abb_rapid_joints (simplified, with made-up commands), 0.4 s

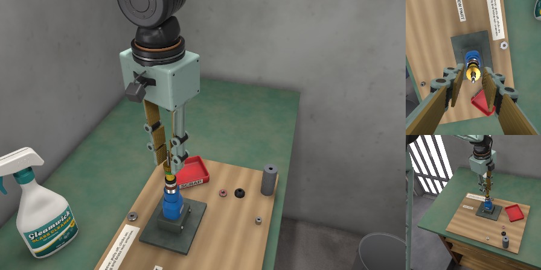R joints 1 31 98 0 51 -73, 795 -18 251, 0 0 -100, 95 -31 0, 36. Torso joints 148. Camera 555 454 727, 25 -74 -62, -95 -32 0
MoveAbsJ [1.3,30.8,98.3,-0.2,50.8,-73.1], v10, fine, tool0;
g_MoveTo 36.0;
Set_torso [147.9];

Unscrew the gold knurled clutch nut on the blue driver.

MoveAbsJ [1.5,30.9,98.1,0.3,51.0,-35.8], v10, fine, tool0;
